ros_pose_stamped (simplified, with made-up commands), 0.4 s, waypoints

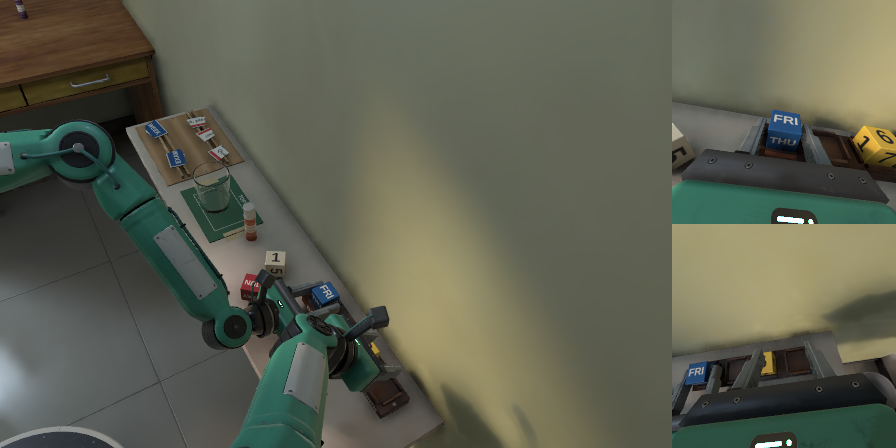R 672 -391 118, 70 -13 -70, -17 -98 1, 60. L 711 -210 37, 96 -16 -25, -16 -99 0, 51. Camera 297 -626 894, 48 47 -74, 75 -66 7
right_pose: {position: {x: 0.6718, y: -0.3914, z: 0.1177}, orientation: {x: 0.918, y: -0.080, z: 0.386, w: 0.037}}
right_gripper: {position: 0.0599}
left_pose: {position: {x: 0.7106, y: -0.2103, z: 0.0369}, orientation: {x: 0.787, y: -0.064, z: 0.612, w: 0.049}}
left_gripper: {position: 0.0508}

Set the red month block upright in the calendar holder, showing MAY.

right_pose: {position: {x: 0.6559, y: -0.3653, z: 0.1314}, orientation: {x: 0.894, y: -0.154, z: 0.401, w: -0.125}}
right_gripper: {position: 0.0659}
left_pose: {position: {x: 0.6887, y: -0.1992, z: 0.0699}, orientation: {x: 0.809, y: -0.092, z: 0.579, w: 0.041}}
